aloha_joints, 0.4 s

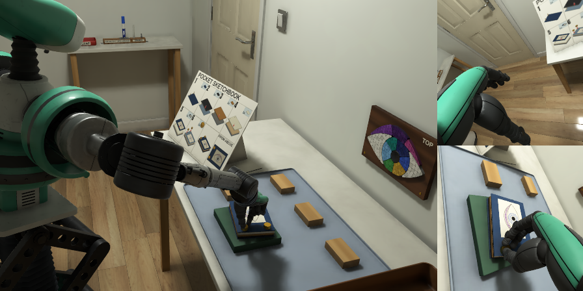R joints 45 108 -66 118 -77 23 161, 396 -416 75, 0 0 -100, 93 37 1, 3, tips 15 41 122, 24 56 123, 6 61 124, -11 43 56, -22 42 51. L joints 7 76 50 113 84 -104 12, 383 458 386, 0 0 -100, -100 0 0, 96, tips 15 12 123, 21 -106 124, 4 -106 125, -13 -107 122, -28 -104 102. Torso joints 223. Base. Camera -329 -978 771, 66 60 -45, 69 -72 3
[0.116, 1.323, 0.881, 1.969, 1.463, -1.813, 0.209, 1.00, 0.015, 0.012, 0.123, 0.021, -0.106, 0.124, 0.004, -0.106, 0.125, -0.013, -0.107, 0.122, -0.028, -0.104, 0.102, 0.792, 1.884, -1.152, 2.062, -1.337, 0.393, 2.816, 0.03, 0.015, 0.041, 0.122, 0.024, 0.056, 0.123, 0.006, 0.061, 0.124, -0.011, 0.043, 0.056, -0.022, 0.042, 0.051, 0.223, 0.000, 0.000, 0.000]

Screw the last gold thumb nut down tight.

[0.117, 1.324, 0.881, 1.969, 1.464, -1.813, 0.210, 1.00, 0.015, 0.012, 0.123, 0.021, -0.106, 0.124, 0.004, -0.106, 0.125, -0.013, -0.107, 0.122, -0.028, -0.104, 0.102, 0.797, 1.885, -1.154, 2.060, -1.320, 0.398, 2.803, 0.00, 0.018, 0.055, 0.116, 0.022, 0.052, 0.121, 0.005, 0.052, 0.120, -0.011, 0.043, 0.057, -0.022, 0.041, 0.052, 0.223, 0.000, 0.000, 0.000]
